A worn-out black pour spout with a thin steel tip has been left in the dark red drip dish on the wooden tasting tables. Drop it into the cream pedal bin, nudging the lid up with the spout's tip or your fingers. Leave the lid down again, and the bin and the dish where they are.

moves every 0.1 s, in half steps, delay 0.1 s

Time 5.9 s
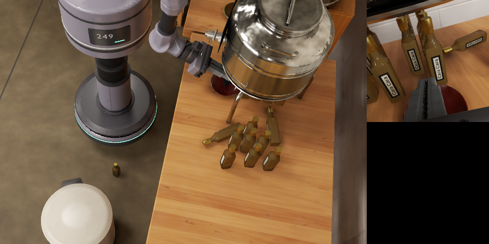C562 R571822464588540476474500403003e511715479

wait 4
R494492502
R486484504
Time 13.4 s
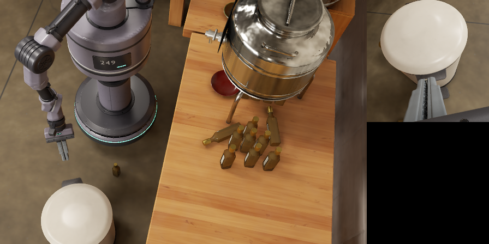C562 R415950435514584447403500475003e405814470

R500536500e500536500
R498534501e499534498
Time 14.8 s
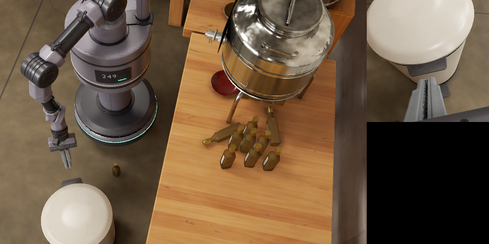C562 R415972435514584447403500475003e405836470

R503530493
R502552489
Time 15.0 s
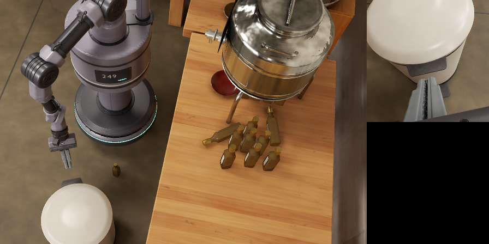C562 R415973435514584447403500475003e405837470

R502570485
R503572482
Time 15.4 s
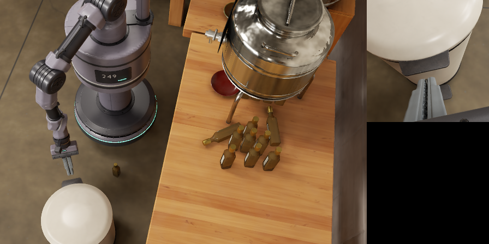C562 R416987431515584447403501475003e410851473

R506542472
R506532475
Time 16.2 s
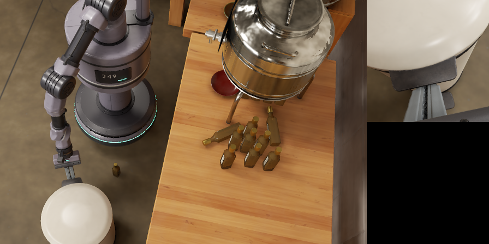C562 R417993424514582445403500475003e416859473

R505430485482498495500
R506424480480500494500
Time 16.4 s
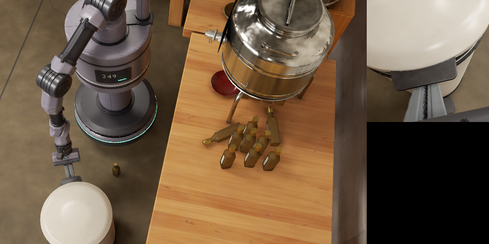C562 R418986423515579441403500475003e413853471

R507418474480500494500
R509416466479500492500
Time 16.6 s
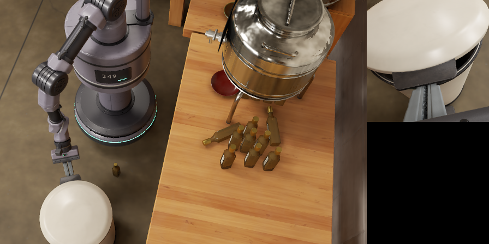C562 R418978421516575435403500475003e411848470

R510420460477498493500
R512422455477498493500
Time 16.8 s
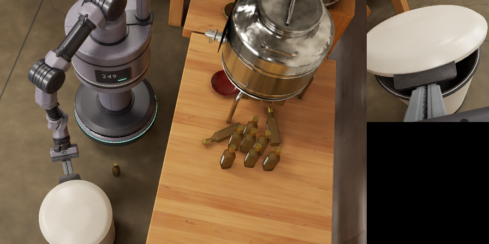C562 R419969418517569430403500476003e410842469

R512424452477500493500
R512428452477500493500
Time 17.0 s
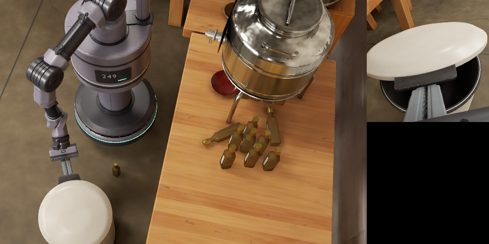C562 R420960413519563425403500475003e410838467

R513440454480498494500
R513478456485498495500
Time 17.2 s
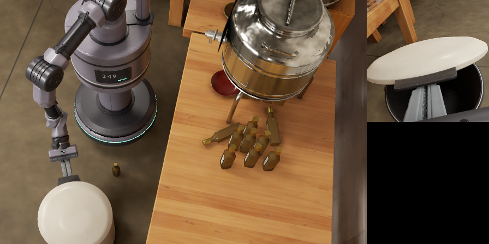C562 R421954409520558421403500476003e410834466

R511518462
R505548478500500500500
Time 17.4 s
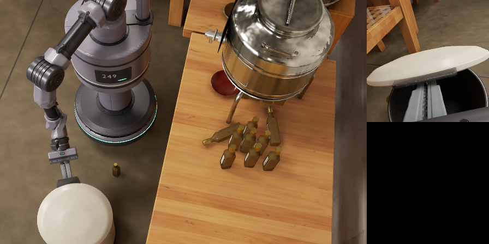C562 R423949403522551417403500475003e412835465

R501564494506502501500
R499570503507502503500
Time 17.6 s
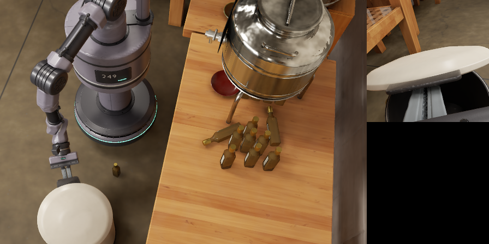C562 R423952400522551417403500474003e414840465

R500568507507500503500
R498554508507500503500
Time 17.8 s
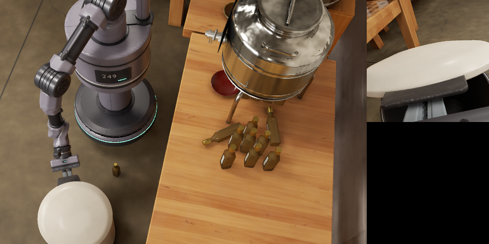C562 R423962400521553418403500475003e416847467

R498536504
R498518501
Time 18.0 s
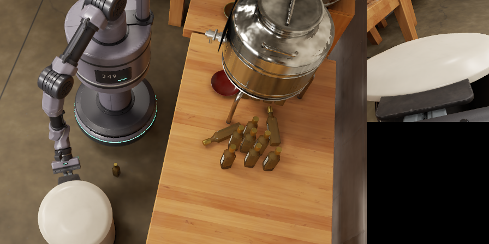C562 R423968401521555419403500474003e417852469

hold
R500500500
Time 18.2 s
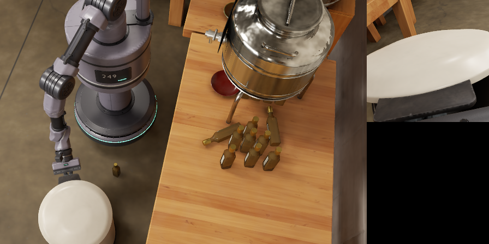C562 R423970401521555419403500475003e417854470

R500500500502500499500
hold
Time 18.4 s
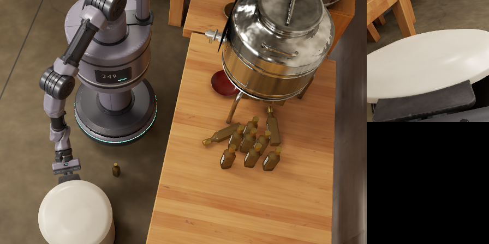C562 R423970401521555419403500475003e417854470

hold
R500500500500500500517
hold
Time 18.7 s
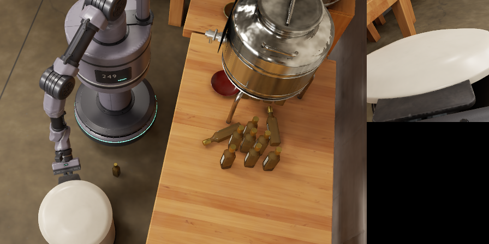C562 R423970401521556420403500475003e417854470

hold
hold
hold
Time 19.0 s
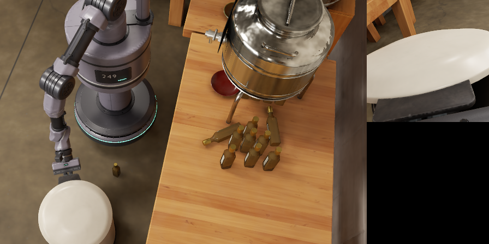C562 R423970401521555419403500475003e417854470

hold
hold
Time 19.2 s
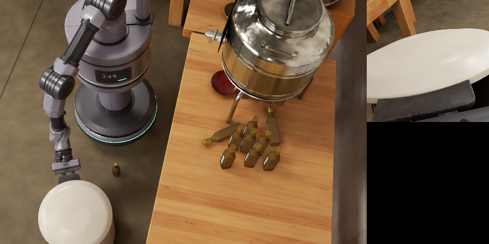C562 R423970401521555419403500475020e417854470

hold
R501500502501500502500
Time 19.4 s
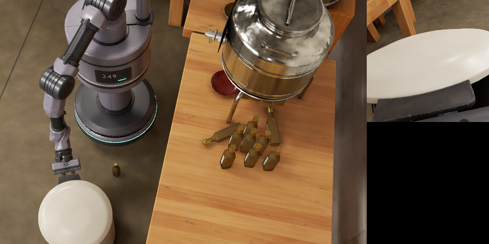C562 R423970401521555419403500475020e417854470

R498504511504500502500
R493510523508500502500
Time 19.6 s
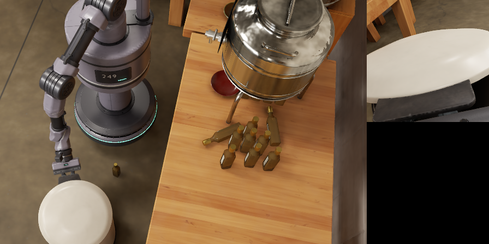C562 R423970402521556420403500475020e417854470

R489520542514500503500
R485528559518500505500
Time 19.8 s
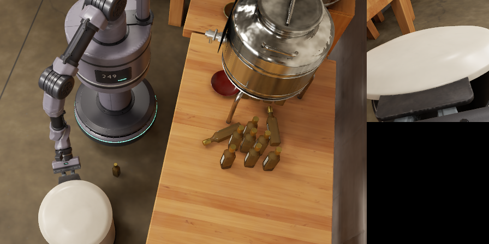C562 R422971404520558421403500475020e416853470

R482530568522500505500
R481532567525500506500
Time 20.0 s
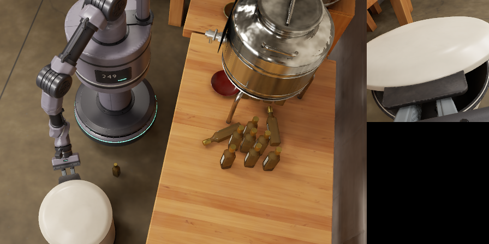C562 R421975410519563425403500475020e414852471

R486536549523500507500
R493542530520500506500
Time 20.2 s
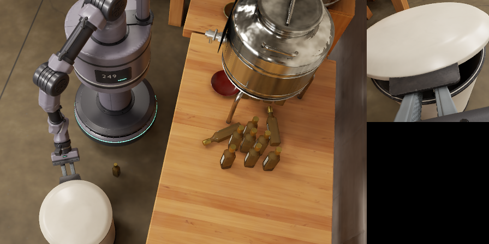C562 R419978418518570431403500475020e411851472

R495546518518500505500
R495544515517500504500
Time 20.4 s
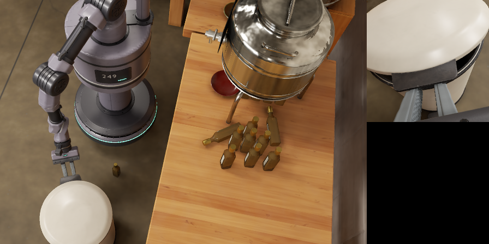C562 R418981421517574435403500475020e412852472

R496542517515500505500
R494536520512500504500
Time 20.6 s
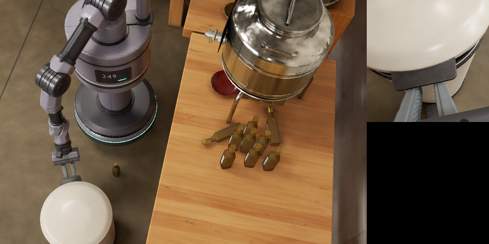C562 R418988423516579441403500475020e413855472

R492518531508500502500
R489496538
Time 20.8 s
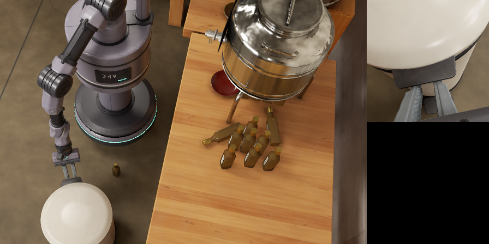C562 R417992425515582445403500475020e414857473

R489468535
R492444529500500500540
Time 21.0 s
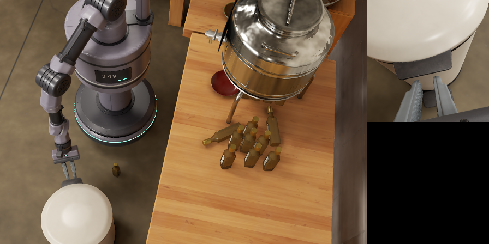C562 R416992430514583446403500475020e412856474

R494432525500500500540
R493434523500500500540
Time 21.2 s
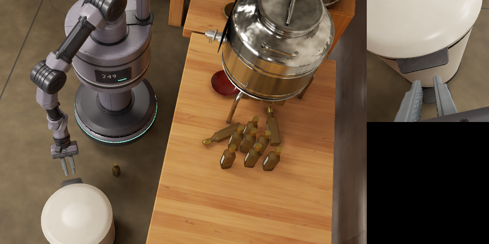C562 R415986433514583446403500475020e408850473

R496450517500500500540
R498468511500500500540
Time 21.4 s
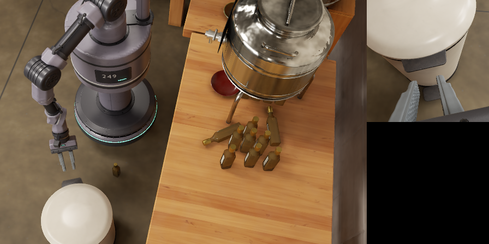C562 R414980435514583446403500475030e405842473

R499484506500498500540
R500496500499498498540
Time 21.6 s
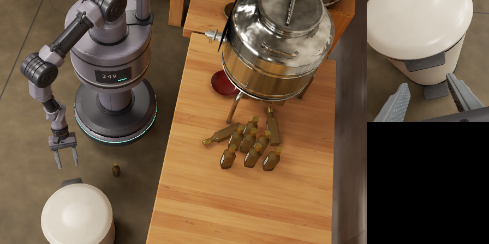C562 R414975437513583446403499475061e404838472

hold
hold
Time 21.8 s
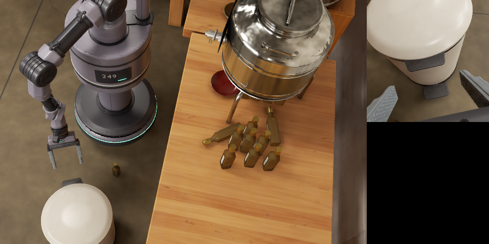C562 R414974437514583446403500475110e403838473

hold
hold
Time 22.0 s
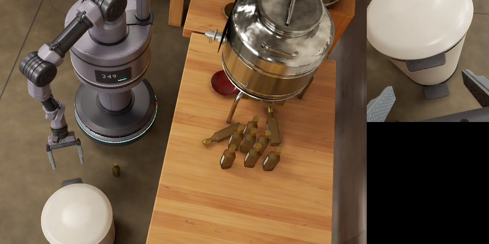C562 R414974437514583446403500475110e403838473

hold
hold
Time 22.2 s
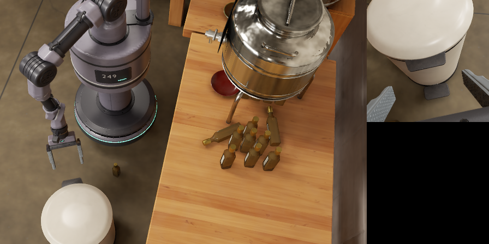C562 R414974437514583446403500475110e403838473

hold
hold
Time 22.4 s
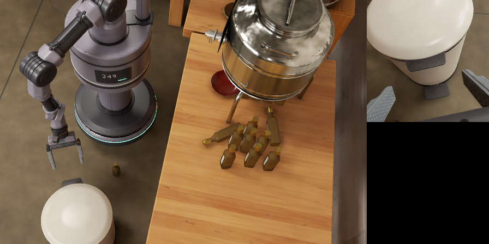C562 R414974437514583446403500475110e403838473

hold
hold
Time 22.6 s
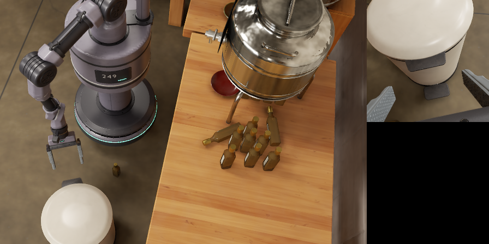C562 R414974437514583446403500475110e403838473

done
